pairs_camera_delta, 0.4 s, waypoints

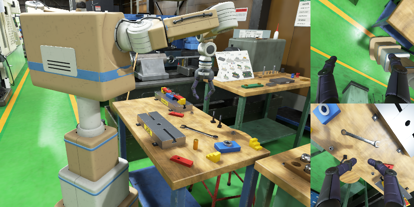R 234 -32 1074, -2 94 34, -92 -15 35, 27, tips 0 -22 146, 0 21 147. L -490 -231 1393, -2 94 35, 87 18 -46, 126, tips 0 75 146, 0 -74 147. Base. Camera 520, 1 -94 -35

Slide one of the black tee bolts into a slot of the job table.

R: position x=+94 y=+58 z=+108 rotation rx=+0.7 ry=-25.2 rz=-9.8 grip=+1 thumb thumb_x=+0 thumb_y=+0 thumb_z=+0 index index_x=+0 index_y=+0 index_z=+0 | L: position x=+0 y=+0 z=+0 | base forward=+0 left=+0 turn_left=+0.0
